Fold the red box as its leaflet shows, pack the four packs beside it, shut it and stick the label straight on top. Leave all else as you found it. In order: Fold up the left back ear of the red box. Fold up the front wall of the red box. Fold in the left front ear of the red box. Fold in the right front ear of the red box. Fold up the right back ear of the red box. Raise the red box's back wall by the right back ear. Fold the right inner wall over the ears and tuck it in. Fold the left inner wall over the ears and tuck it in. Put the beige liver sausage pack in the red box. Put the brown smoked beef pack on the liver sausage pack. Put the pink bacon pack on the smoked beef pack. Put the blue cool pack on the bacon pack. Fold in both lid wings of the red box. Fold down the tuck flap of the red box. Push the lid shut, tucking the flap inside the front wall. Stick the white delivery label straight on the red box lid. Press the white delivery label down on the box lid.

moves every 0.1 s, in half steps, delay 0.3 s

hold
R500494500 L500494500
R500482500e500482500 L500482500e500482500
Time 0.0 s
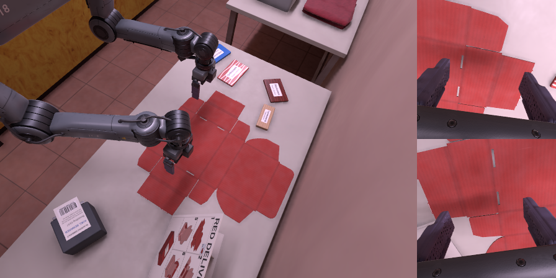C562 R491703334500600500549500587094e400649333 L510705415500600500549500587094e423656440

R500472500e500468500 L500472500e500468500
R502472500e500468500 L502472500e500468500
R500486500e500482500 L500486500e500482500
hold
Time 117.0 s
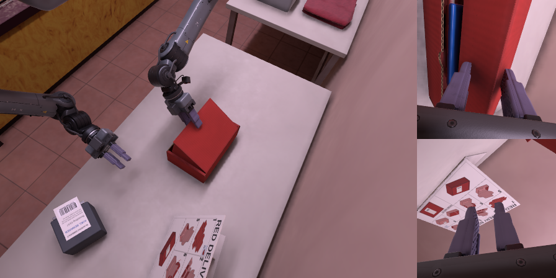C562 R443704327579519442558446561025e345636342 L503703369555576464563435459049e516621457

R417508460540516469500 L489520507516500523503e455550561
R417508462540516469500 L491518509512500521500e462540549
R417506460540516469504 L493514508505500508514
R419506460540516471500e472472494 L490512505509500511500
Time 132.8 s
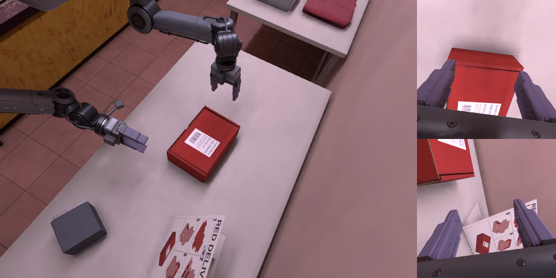C562 R463693342591522466519403488070e344635339 L531691400512599493583486446081e456648446

done
